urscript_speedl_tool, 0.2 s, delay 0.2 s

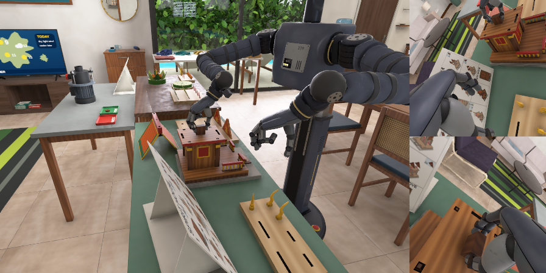R -16 421 930, 1 100 0, -97 1 -24, 34, tips 15 22 124, 24 70 125, 6 71 125, -10 43 56, -22 42 51. L 194 331 595, 0 100 0, 85 0 -53, 68, tips 15 -5 125, 24 -88 125, 6 -88 125, -10 -40 66, -22 -39 59. Base. Camera 632, 0 44 90, 100 -1 0

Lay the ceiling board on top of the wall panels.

speedl(in_tool([0.000, 0.000, 0.000, 0.00, 0.00, 0.00]), a=5) # right
rq_move(157) # right
set_thumb([-0.001, -0.058, 0.010]) # right
set_index([0.008, 0.031, 0.005]) # right
set_middle([0.002, 0.031, 0.006]) # right
set_ring([0.000, 0.000, 0.000]) # right
set_little([0.000, 0.000, 0.000]) # right
speedl(in_tool([0.000, 0.000, 0.000, 0.00, 0.00, 0.00]), a=5) # left
rq_move(74) # left
set_thumb([0.000, 0.000, 0.000]) # left
set_index([0.000, 0.000, 0.000]) # left
set_middle([0.000, 0.000, 0.000]) # left
set_ring([0.000, 0.000, 0.000]) # left
set_little([0.000, 0.000, 0.000]) # left
set_base([0.000, 0.000, 0.00])
